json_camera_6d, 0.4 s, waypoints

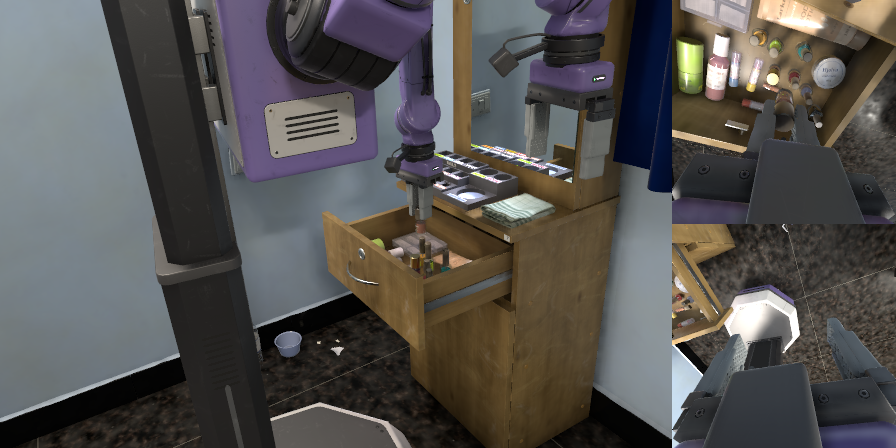R 297 -88 704, 9 90 42, 32 37 -87, 94. L 183 -29 1160, 10 90 42, 59 28 -76, 22. Base. Camera 1159, -9 -91 -41
{"right": {"position": [0.297, -0.088, 0.704], "rotation": [0.941, -0.217, 0.259, 0.325, 0.366, -0.872], "gripper": 0.094}, "left": {"position": [0.183, -0.029, 1.160], "rotation": [0.803, -0.318, 0.504, 0.588, 0.284, -0.758], "gripper": 0.022}, "base": [0.000, 0.000, 0.000]}

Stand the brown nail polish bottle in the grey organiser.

{"right": {"position": [0.297, -0.088, 0.704], "rotation": [0.941, -0.217, 0.259, 0.325, 0.366, -0.872], "gripper": 0.094}, "left": {"position": [0.242, -0.151, 1.239], "rotation": [0.794, -0.320, 0.517, 0.600, 0.277, -0.750], "gripper": 0.000}, "base": [0.000, 0.000, 0.000]}
